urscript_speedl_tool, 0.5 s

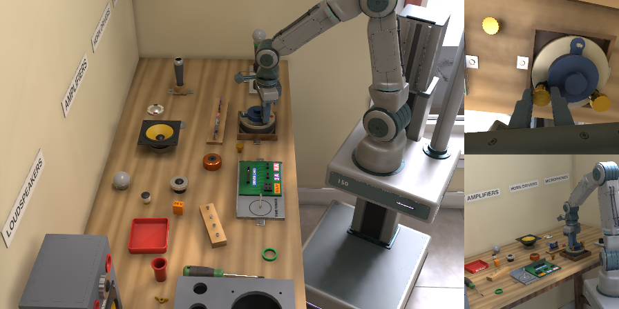R 106 1067 1463, -1 100 0, -18 0 98, 23. Base. Camera 1153, 0 64 76, 100 0 0

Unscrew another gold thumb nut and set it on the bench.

speedl(in_tool([0.000, 0.002, 0.000, -0.01, 0.00, -2.00]), a=5)
rq_move(255)
set_base([0.000, 0.000, 0.000])
